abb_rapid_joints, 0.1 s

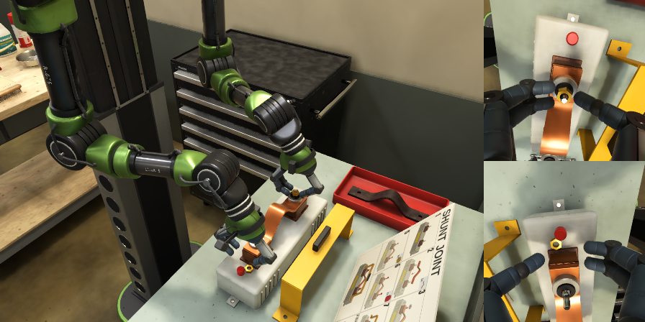R joints -15 -14 111 -11 -61 -163, 426 -147 966, -4 0 -100, -100 0 4, 48, tips 0 -33 129, 12 31 130, -12 32 130. L joints -28 -10 112 -23 -67 -144, 428 77 989, 1 -1 -100, 100 9 1, 22, tips 0 20 129, 12 -19 130, -12 -19 130. Torso joints 816. Base. Camera 755 -584 1683, -47 63 -62, 81 58 -2
T_ROB_R: MoveAbsJ [-14.8,-13.8,111.3,-10.6,-60.8,-163.1], vmax, fine, tool0;
T_ROB_R: g_MoveTo 47.6;
T_ROB_R: Set_thumb [0.0,-33.0,129.2];
T_ROB_R: Set_index [11.5,31.2,130.2];
T_ROB_R: Set_middle [-11.5,32.0,130.3];
T_ROB_L: MoveAbsJ [-28.4,-10.4,111.6,-22.5,-67.4,-143.9], vmax, fine, tool0;
T_ROB_L: g_MoveTo 22.2;
T_ROB_L: Set_thumb [0.0,20.1,128.7];
T_ROB_L: Set_index [11.5,-19.3,130.3];
T_ROB_L: Set_middle [-11.5,-19.1,130.4];
Set_torso [816.1];
Set_base [0.0,0.0,0.0];

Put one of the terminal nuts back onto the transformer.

T_ROB_R: MoveAbsJ [-14.9,-13.9,111.0,-10.7,-60.5,-163.0], vmax, fine, tool0;
T_ROB_R: Set_thumb [0.0,-33.1,129.1];
T_ROB_R: Set_index [11.5,30.8,130.1];
T_ROB_R: Set_middle [-11.5,31.4,130.4];
T_ROB_L: g_MoveTo 23.7;
T_ROB_L: Set_thumb [0.0,21.3,129.2];
T_ROB_L: Set_index [11.5,-19.2,130.1];
T_ROB_L: Set_middle [-11.5,-19.9,130.8];
Set_base [0.0,-0.1,0.0];
